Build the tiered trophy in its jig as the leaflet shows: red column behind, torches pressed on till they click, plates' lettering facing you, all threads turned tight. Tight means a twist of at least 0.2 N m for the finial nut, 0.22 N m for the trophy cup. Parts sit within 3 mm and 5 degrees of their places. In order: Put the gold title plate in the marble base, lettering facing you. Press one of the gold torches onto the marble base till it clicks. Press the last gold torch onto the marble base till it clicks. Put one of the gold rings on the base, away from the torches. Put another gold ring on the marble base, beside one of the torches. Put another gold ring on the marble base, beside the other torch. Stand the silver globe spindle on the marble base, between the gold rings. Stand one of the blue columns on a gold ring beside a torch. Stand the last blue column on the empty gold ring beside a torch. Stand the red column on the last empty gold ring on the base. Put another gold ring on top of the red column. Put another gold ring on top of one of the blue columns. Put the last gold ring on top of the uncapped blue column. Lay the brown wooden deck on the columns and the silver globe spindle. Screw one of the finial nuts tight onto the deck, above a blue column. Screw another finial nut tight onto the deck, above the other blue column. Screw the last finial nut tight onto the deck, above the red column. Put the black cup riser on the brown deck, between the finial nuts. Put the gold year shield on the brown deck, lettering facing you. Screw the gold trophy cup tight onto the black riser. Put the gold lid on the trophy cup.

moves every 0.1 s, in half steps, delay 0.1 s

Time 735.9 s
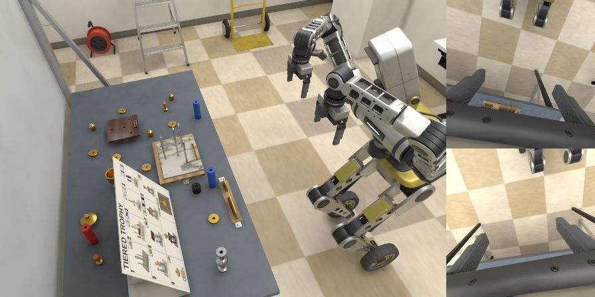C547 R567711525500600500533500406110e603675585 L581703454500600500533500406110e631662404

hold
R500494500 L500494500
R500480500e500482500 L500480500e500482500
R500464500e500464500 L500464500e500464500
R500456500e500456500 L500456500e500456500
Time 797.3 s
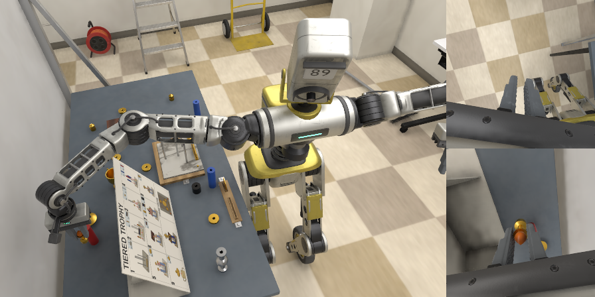C547 R384731373500600500404500472020e428671430 L641679388496596473401500517013e682660453

R513478496498498496500e500502504
R528456493499498494500e499504507
R542432491499500489500e500498504
R553418486499500485500
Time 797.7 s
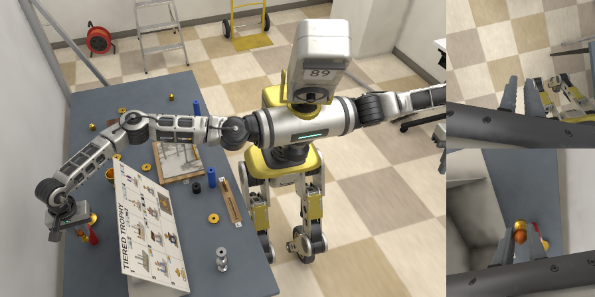C547 R389724372503600500404503471020e428671431 L641679388496596473401500517013e682661453

R562416486499500485500
R570420484498500487500
R577426485495500489500e504468509
R585434483493502490500e509450518
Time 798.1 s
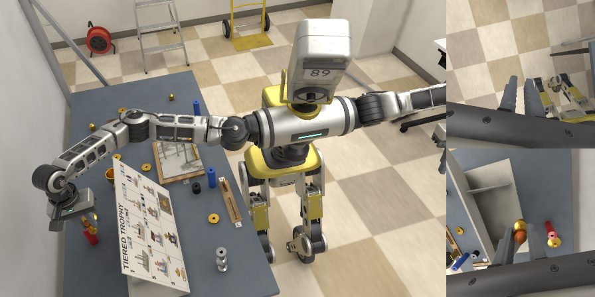C547 R401708369512599498405511471020e428670431 L641679388496596473401500517013e682661453

R593446482494504492500e514446524
R599458479491504495500e513454527
R603472479490506498500e510472526
R604482481488508499500
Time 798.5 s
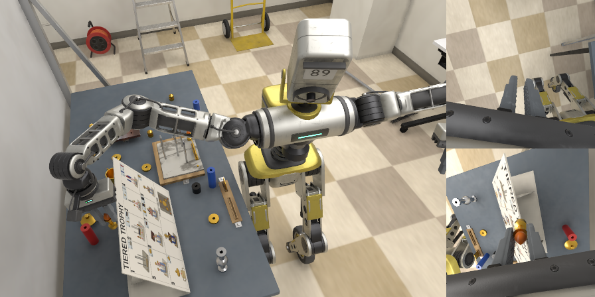C547 R423695365516598492405513473020e431658438 L641679388496596473401500517013e682660453

R607494482489508501500
R607500482488508503500
R606504485491508504500
R606504485493508503500
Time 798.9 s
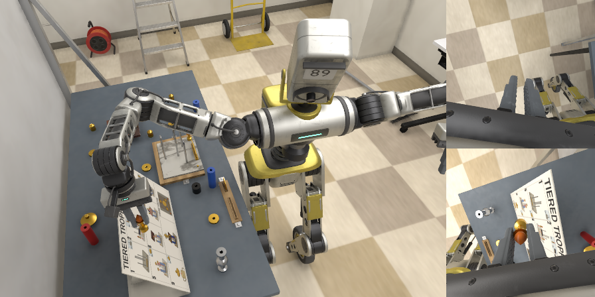C547 R446694361512598483403509478020e432656440 L641679388496596473401500517013e682661453

R606504485495508504500
R602506486498508505500
R595506490503506505500
R590506492506506504500
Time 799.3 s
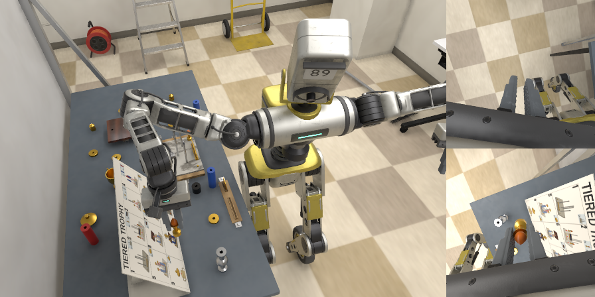C547 R466694359507598481402504483020e433655434 L641679388496596473401500517013e682661453

R583506493510506502500e519470433
R580504495512504503500e533448440
R576504497515504504500
R574504498517504503500
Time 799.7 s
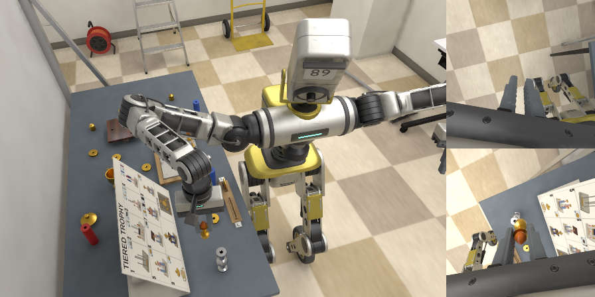C547 R484695358502599488401501487020e437647420 L641679388496596473401501517013e682660453

R564504498516502501500
R542504500511502499500
R521502499506502499500
R509500500
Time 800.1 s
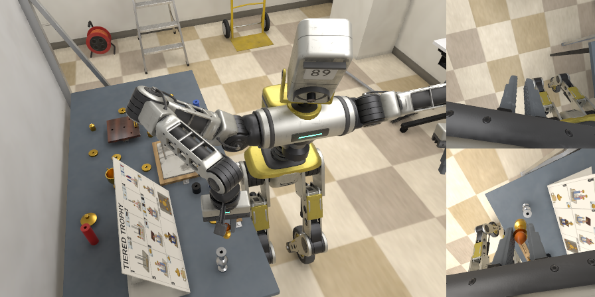C547 R497696357499600499401499489020e448635411 L642679388496596473401500517013e682661453

hold
hold
hold
B498500500
B492500500
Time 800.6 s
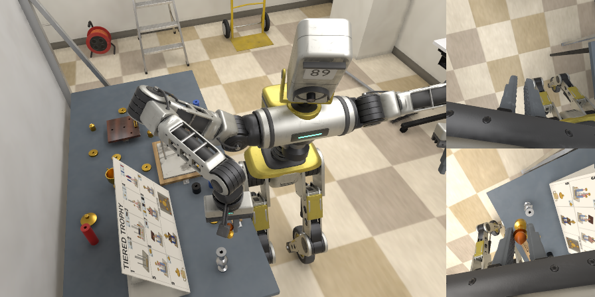C547 R498696358500600500401500489020e449634410 L641679388496596473401500517013e682661453

R500500500 B483500500
B472500500
B462500500
B454500500
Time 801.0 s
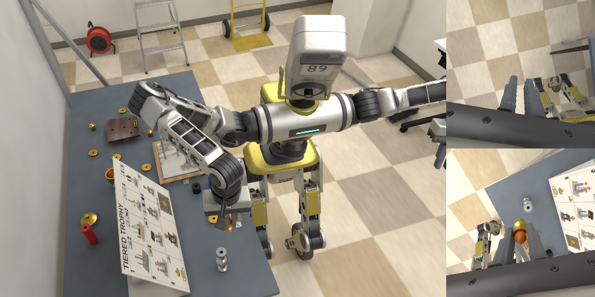C547 R496696366500600500401500489020e447634421 L640679397496596473401500517013e680661465

B448500500
B442500500
B437500500
B434500499
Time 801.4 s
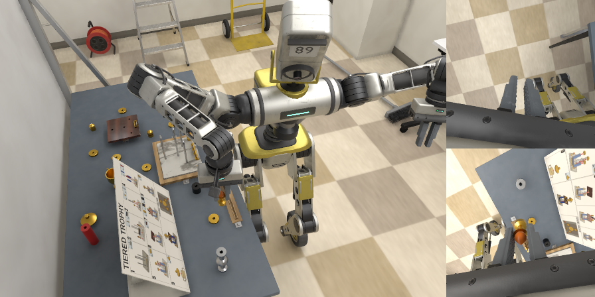C547 R492696386500600500401500489020e443634439 L635679417496596473401500517013e676661482

B433500499
B434500500
B435500500
B439500500
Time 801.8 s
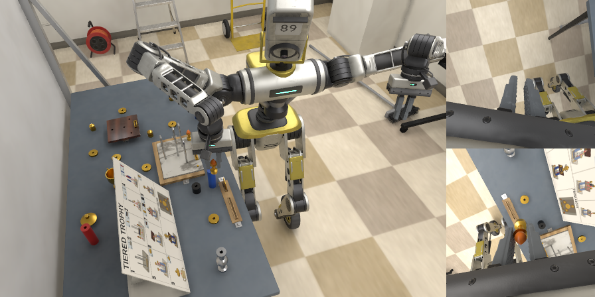C547 R485696419500600500401500489020e435634475 L628679449496596473401500517013e669661518

B444500500
B450500500
B458500500
B467500500
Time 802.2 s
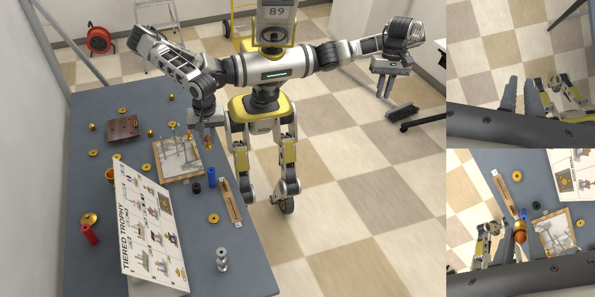C547 R481696440500600500401500489020e432634492 L624679470496596472401500517013e665661535

B476500500
B485500500
B495500499
B500500494
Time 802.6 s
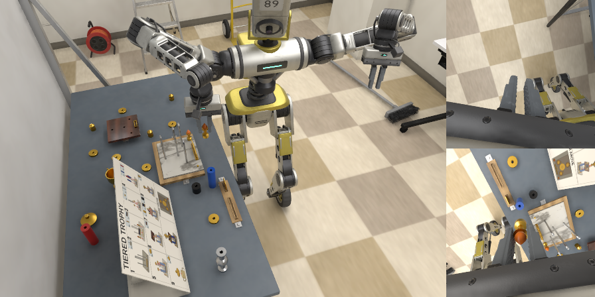C547 R478696451500600500401500489020e429634504 L621679482496596472401500517013e663661547

B501500487
B501500479
B501500470
L499500498 B500500462
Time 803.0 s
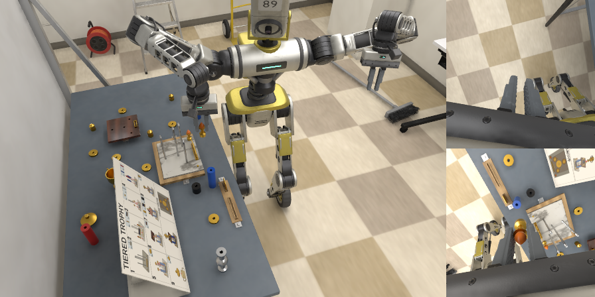C547 R475696453500600500400500493020e428634507 L619679478495596473402500520013e662661542

R498500501 B500500455
B501500449
B502500442
L499500498 B502500436
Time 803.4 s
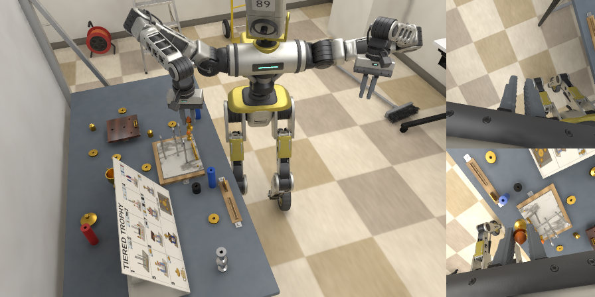C547 R462696461500600500400500506020e423634522 L609679467491596474406500533013e660660524

B502500432
B502500428
R498500501 B502500424
B502499421
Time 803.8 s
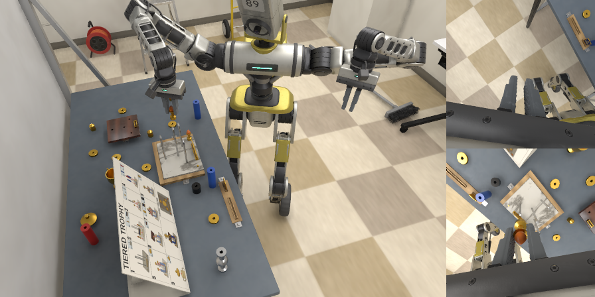C547 R446696477500600500404500527020e420634544 L590679452486596476415500552013e652660498

L498500501 B502499420
B502500419
L500500500 B502500418
B502500419
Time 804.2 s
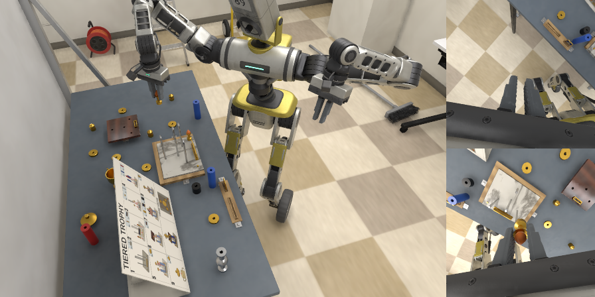C547 R429696503500600500415500552020e424634578 L561679439480596481432500573013e631660463

B502500421
B502500424
R502500499 B502500427
B502500431
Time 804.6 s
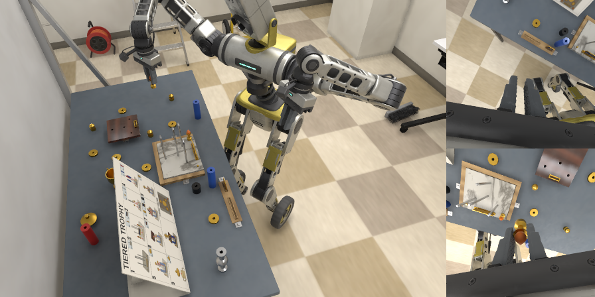C547 R421696529500600500430500571020e434634602 L534679435476596486452500588013e608660442

B501500436
B501500441
B501500447
L502500499 B502500454
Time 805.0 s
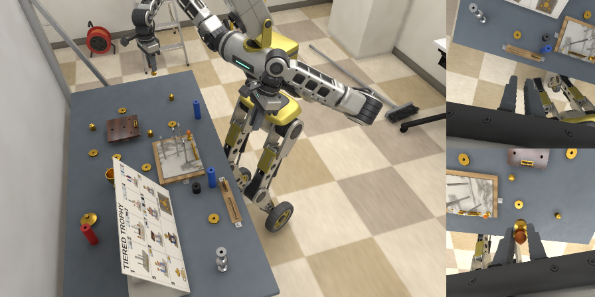C547 R420696548500600500443500582020e443634616 L515679436474596491467500595013e592660432

B502500461
B501500469
R499500498 B500500477
B500500485
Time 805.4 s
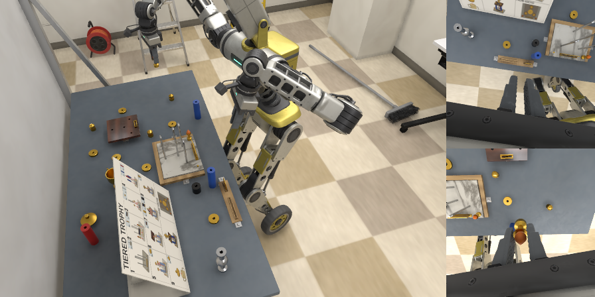C547 R420696561500600500453500588020e451634626 L501679439473596494479500598013e577660425

R501500497 L502500499
hold
hold
hold
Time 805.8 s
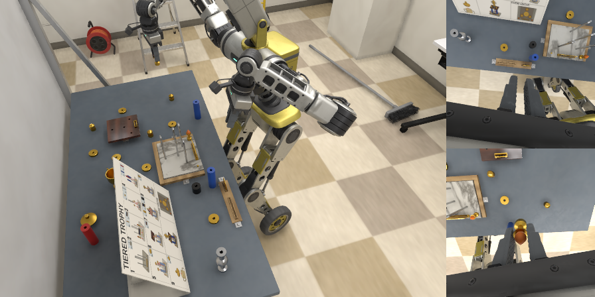C547 R421696564500600500456500590020e453634628 L499679440473596495482500598013e574660424

hold
R497516517500502500500
R493534537
R487550555500504500500
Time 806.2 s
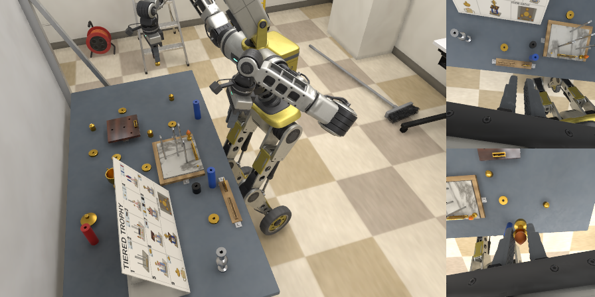C547 R420700567500600500457500590020e454637631 L499679439473596495482500598013e574661424

R485560570500506500500
R485568576500506500500
R485570576501506502500
R487572575503506501500e526546541
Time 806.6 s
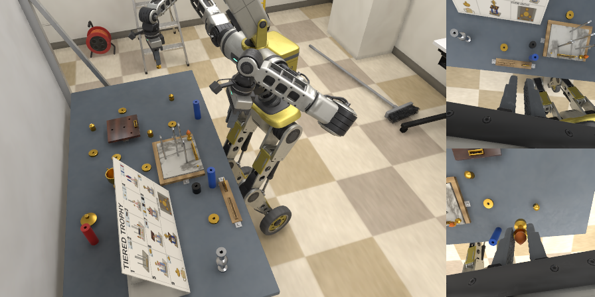C547 R417714583500600499461501592020e456653644 L499679440473596495482500598013e574661424

R489572574502506499500e534512526
R493576568502508499500
R502580555501510502500
R525572510501512502500
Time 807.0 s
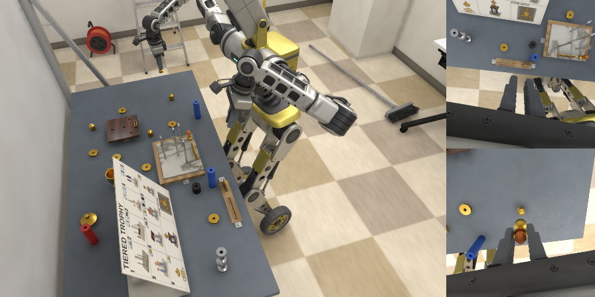C547 R416729596501600500465500594020e461654648 L499679440473596495482500598013e574660424

R544554463501514502500
R554532427500510500500
R552512415500508500500
R543502428
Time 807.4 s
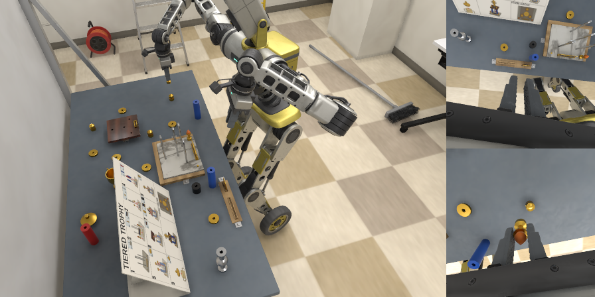C547 R426739584500600500474499596020e455662647 L499679440473596495482500598013e574660424

R531500445499504498500
R527498454499504498500e465648488
R528498451500506500500e464664466
R534498437500506500500e453648434
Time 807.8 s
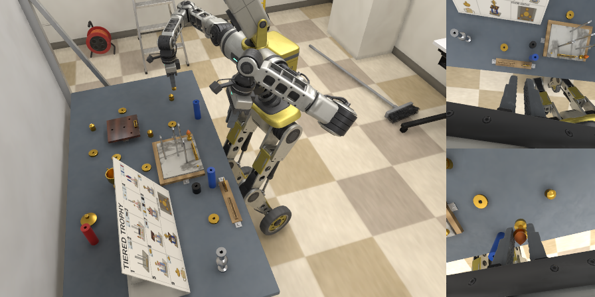C547 R432739574500600500477500597020e449683646 L499679440473596495482500598013e574661424

R544498421500504500500e441610404
R549498412500504500500e436572391
R552498409500506500500e436538385
R551498407499508498500e440516385
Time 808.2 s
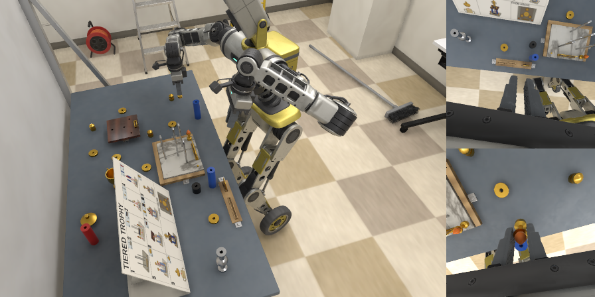C547 R443738555500600500481500598020e433709621 L499679440473596494482500598013e574660424

R551498407499508498500e447498381
R551500407499506498500e456484381
R545502405499506498500e466474383
R540506403499506498500e475464388
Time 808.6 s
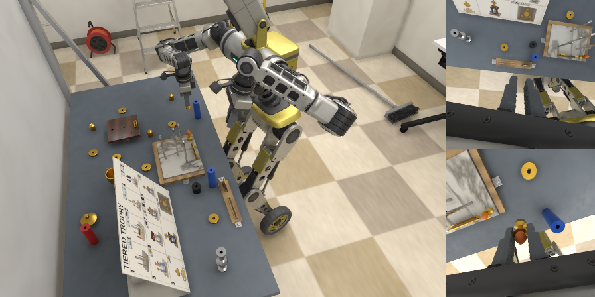C547 R453738536500600501486499599020e424708601 L499679440473596494482501598013e574660424

R537510402497506499500e483454395
R530516401497506499500e493454401
R523520400497506499500e507474403
R518524398497506499500
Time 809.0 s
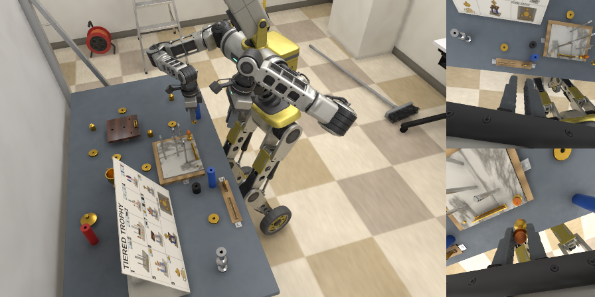C547 R460742512500600501491499600020e421698571 L499679440473596494482500598013e574661424

R513526398497506499500
R511530399499506498500
R509532398499506498500
R506538402497506499500
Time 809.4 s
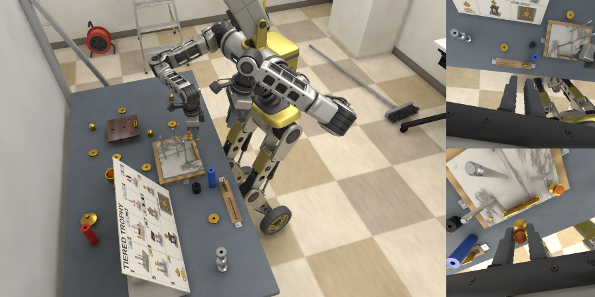C547 R463747493500600501495499600020e426700557 L499679440473596494482500598013e574661424

R506544411
R504550438497502499500
R502556468497502499500
R501546488
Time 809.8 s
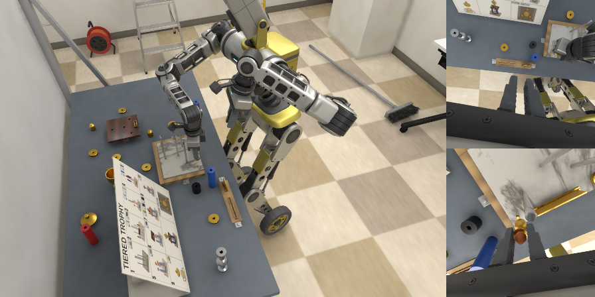C547 R464757477500600501497499600020e435702543 L499679439473596495482500598013e574661424

R498528496
R497512499
R498504501
hold
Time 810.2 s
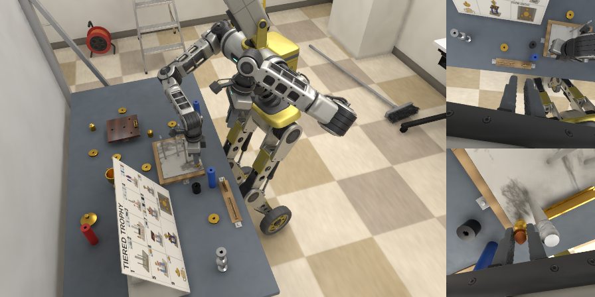C547 R464762476500600500498500600020e436706543 L499679440473596495482500598013e574661424

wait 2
R500504500
R501510502
R501512502
R500512500
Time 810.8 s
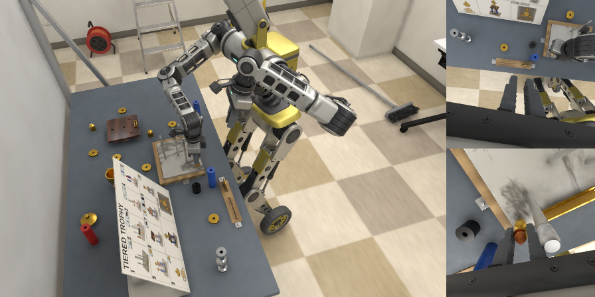C547 R464763476500600500498500600020e436706543 L499679440473596495482500598013e574661424

R500512500
R500512500
R500510500
R500514500
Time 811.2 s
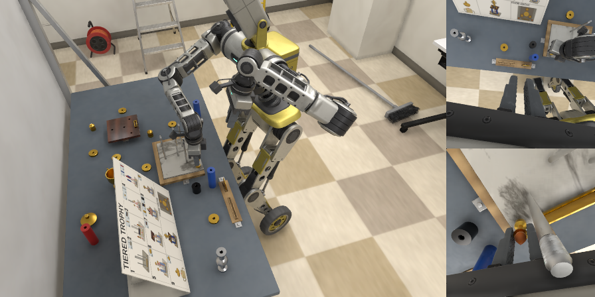C547 R464765476500600500498500600020e437707543 L499679440473596495482500598013e574661424

R500518500
R500522500
R501526502
R501530502
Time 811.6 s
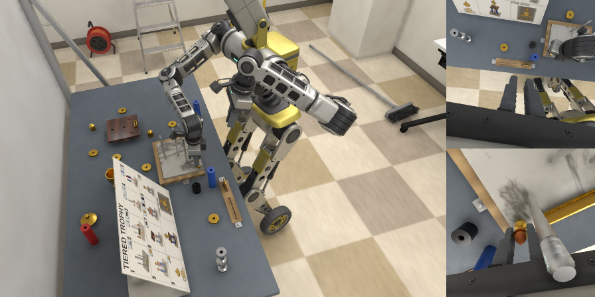C547 R464766476500600499498501600020e437707543 L499679440473596494482500598013e574661424

R499502498
R500502500
hold
hold
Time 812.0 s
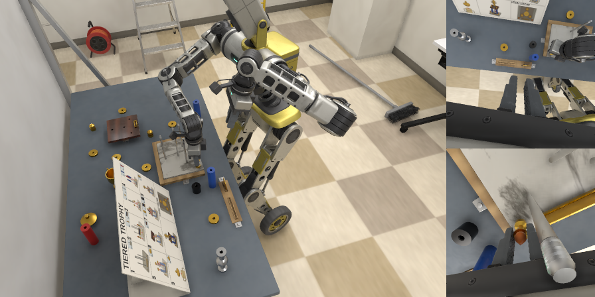C547 R464766476500600499498501600020e437707543 L499679440473596495482500598013e574661424

hold
hold
R503498501
hold
R503496501
hold
hold
R500500500500500500500
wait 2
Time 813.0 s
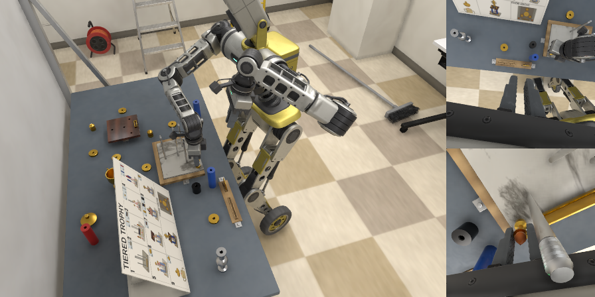C547 R464766476500600499498501600020e437707543 L499679440473596495482500598013e574661424

hold
R500500500500500500511
hold
hold
hold
